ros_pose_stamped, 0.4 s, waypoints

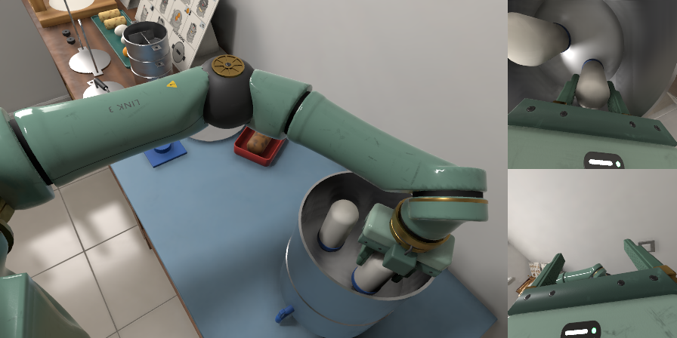R 463 -93 676, 73 68 -7, 66 -73 -19, 110. L 563 104 214, -1 1 -100, 70 -71 -1, 48. Base. Camera 269 -25 737, 24 56 -79, 95 -32 6
right_pose: {position: {x: 0.4629, y: -0.0929, z: 0.6756}, orientation: {x: -0.704, y: -0.200, z: -0.607, w: 0.311}}
right_gripper: {position: 0.1100}
left_pose: {position: {x: 0.5634, y: 0.1038, z: 0.2145}, orientation: {x: -0.926, y: -0.378, z: 0.002, w: 0.004}}
left_gripper: {position: 0.0482}
base: {forward: 0.0000, left: 0.0000, turn_left: 0.000}

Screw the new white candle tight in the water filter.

right_pose: {position: {x: 0.4642, y: -0.0929, z: 0.6753}, orientation: {x: -0.704, y: -0.200, z: -0.606, w: 0.311}}
left_pose: {position: {x: 0.5651, y: 0.1036, z: 0.2139}, orientation: {x: -0.998, y: 0.058, z: 0.006, w: 0.003}}
left_gripper: {position: 0.0382}
base: {forward: 0.0001, left: -0.0001, turn_left: -0.001}
